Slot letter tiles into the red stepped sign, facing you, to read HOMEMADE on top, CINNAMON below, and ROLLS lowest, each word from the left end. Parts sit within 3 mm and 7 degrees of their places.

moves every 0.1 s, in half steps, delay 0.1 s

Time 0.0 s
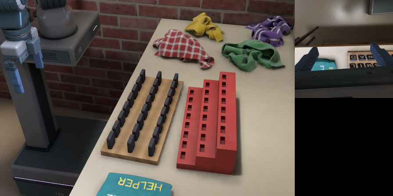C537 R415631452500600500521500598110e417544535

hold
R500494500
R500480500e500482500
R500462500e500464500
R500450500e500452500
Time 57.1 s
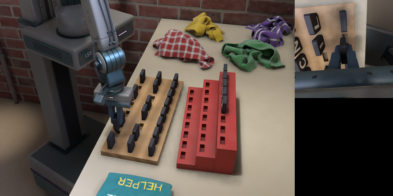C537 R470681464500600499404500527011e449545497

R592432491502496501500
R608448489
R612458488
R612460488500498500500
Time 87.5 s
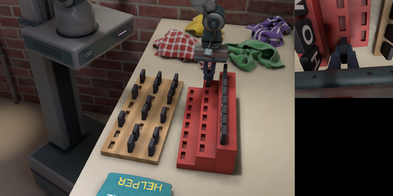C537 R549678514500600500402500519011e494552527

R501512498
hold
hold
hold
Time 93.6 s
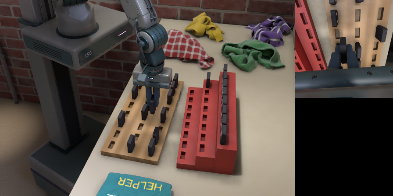C537 R501670472500600499403500525011e462541507

R593494565e555504535
R592494562501498498500e555506535
R592494562
R592494562500496500500
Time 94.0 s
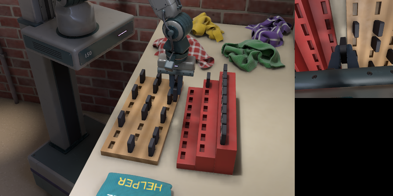C537 R522669486500600500403500523011e475542516

R593496565
R590502561
R583510556501498498500
R563518542501496498500
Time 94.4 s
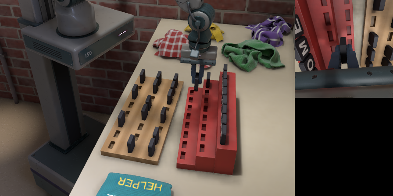C537 R538668497500600499402500521011e483545521

R537526525
R513522510
R503512503
hold
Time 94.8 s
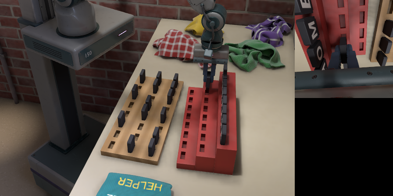C537 R547673503500600500402500519011e490550523

hold
hold
R499500497
R499504497
R499508497
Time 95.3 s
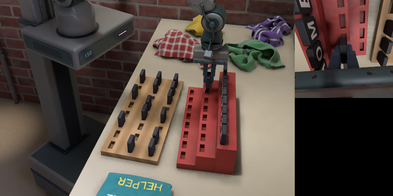C537 R547673503500600500402500519011e490550522

R498510499
R498510499
R500512500
R500512500
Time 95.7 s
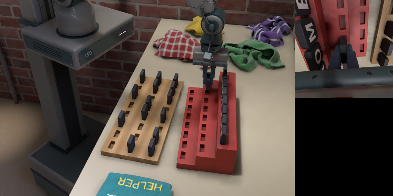C537 R546675503500600500402500519011e490551522

R500512500
R500510500
R500510500
R500512500
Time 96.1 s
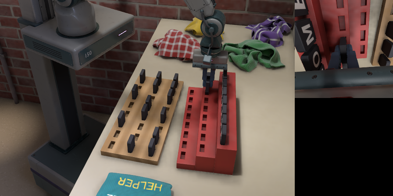C537 R546677503500600500402500519011e491553521

R500512500
R500512500
R500510500
R500510500
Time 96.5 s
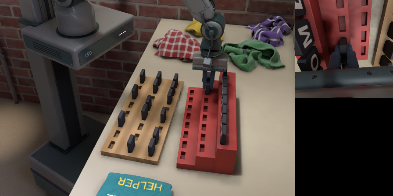C537 R547679503500600500402500519011e492554521

hold
hold
R500502500500500500519
hold
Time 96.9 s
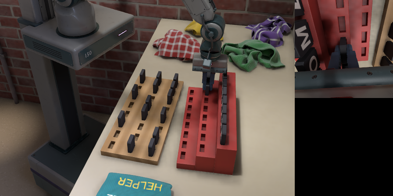C537 R547681503500600500402500519011e493555521

hold
hold
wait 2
R498486499500500500509
R498468499
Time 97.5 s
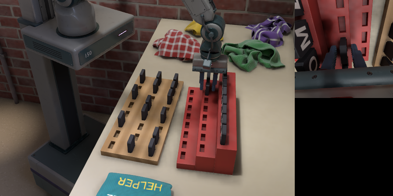C537 R547680503500600500402500519038e493554521

R494442504499500502500
R483428510501502503500
R456438530502504505500
R428460547502504505500
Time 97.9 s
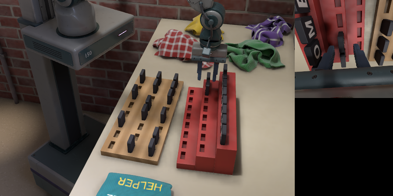C537 R544669504499600500402499520039e489548523

R412488560502504505500
R409504563500504504500
R407516560500504506500
R407520560502502505500e484474535
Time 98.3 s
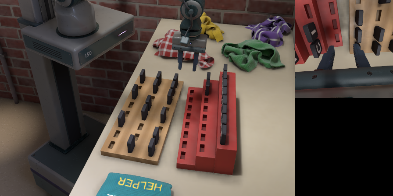C537 R525668517496600500403496523039e480537531

R407522560502502505500e488480532
R409522561502502505500
R409524561500502504500
R410526559500502504500
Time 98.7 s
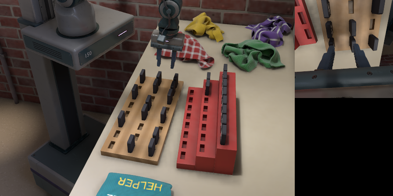C537 R509672528493600502403493525039e478534535

R417530553500504504500
R430534546502504505500
R452536530
R476532516
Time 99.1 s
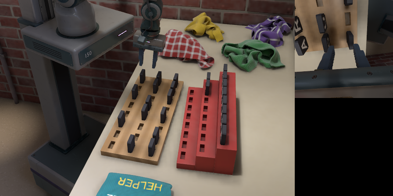C537 R493678538490599503404490527039e480533540

R491520505
hold
hold
hold
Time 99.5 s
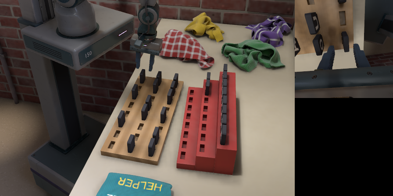C537 R491682539490599503404490527039e484536540

hold
R498512499
R496524500
R496536500
R496542500
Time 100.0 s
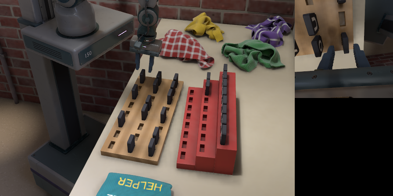C537 R491684539490599503404490527039e486538540

R496540500
R497532501
R497518501
hold
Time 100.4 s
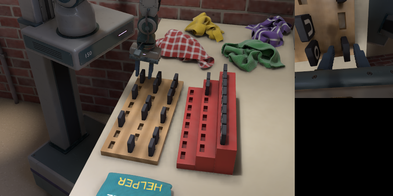C537 R490691539490599503404489527039e494545539

hold
hold
R500500500499502502461
hold
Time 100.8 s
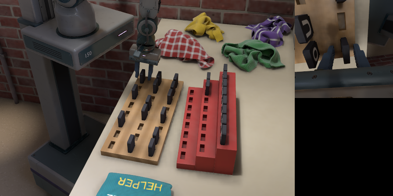C537 R490692539490599503404490527039e494546539

R500500500500500500500
hold
R500498500
R502486501
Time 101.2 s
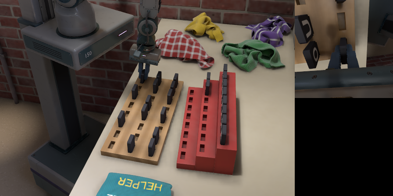C537 R490692539490599503404489527011e495546539

R504468500
R508440497
R514420493501498498500
R528410479
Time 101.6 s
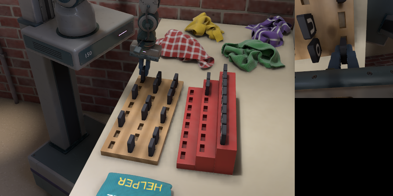C537 R491686539490599503404489527011e489540540

R544414464499498497500
R564434446499498497500e446470490
R575454435500498496500e477492482
R582468427500498496500
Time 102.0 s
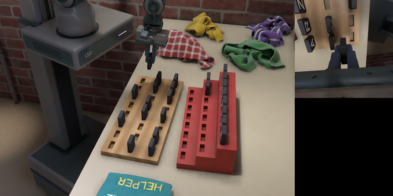C537 R499669533491600502404491526011e473529539

R581470425500498496500
R581470425499496497500
R581470425499496497500
R583470425500498496500
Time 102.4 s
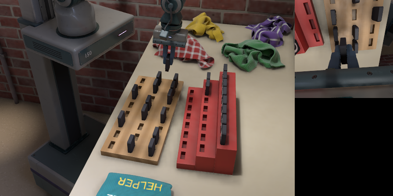C537 R515663518494600502403493524011e473531533

R581472426500498496500
R581472426498498495500
R581476426
R574502432498498495500
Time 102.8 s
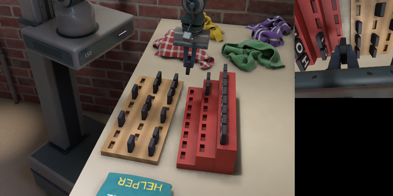C537 R531657503496600501403496522011e476537526

R562534441498496495500
R540568464
R517582485500498496500
R503574499
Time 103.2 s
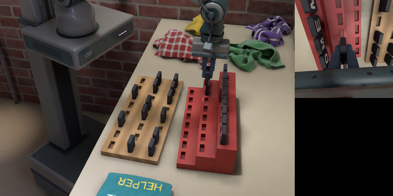C537 R544662491498600500402498520011e484547519

R498550499
R499524502
hold
hold
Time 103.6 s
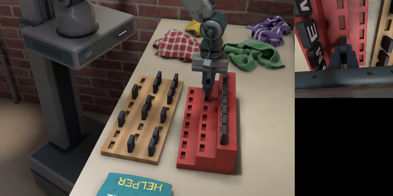C537 R544673491500600500402500520011e487553516

hold
hold
R500502500
R500506500
R501510498
